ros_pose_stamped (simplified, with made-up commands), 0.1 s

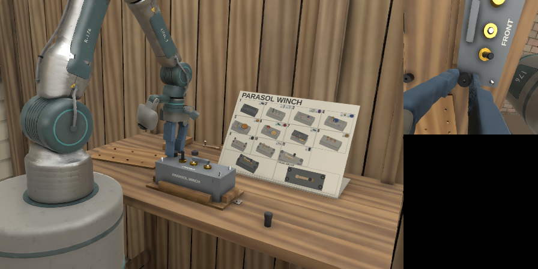R 403 22 97, -8 -1 -100, -99 -11 8, 25. Base. Camera -322 -802 465, 70 66 -27, 70 -72 4
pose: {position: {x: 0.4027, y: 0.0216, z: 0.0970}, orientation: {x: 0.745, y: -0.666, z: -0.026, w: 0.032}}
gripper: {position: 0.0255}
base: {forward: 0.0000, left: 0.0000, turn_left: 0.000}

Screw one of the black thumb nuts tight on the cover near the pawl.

pose: {position: {x: 0.4032, y: 0.0273, z: 0.0979}, orientation: {x: 0.571, y: -0.820, z: -0.036, w: 0.023}}
gripper: {position: 0.0140}
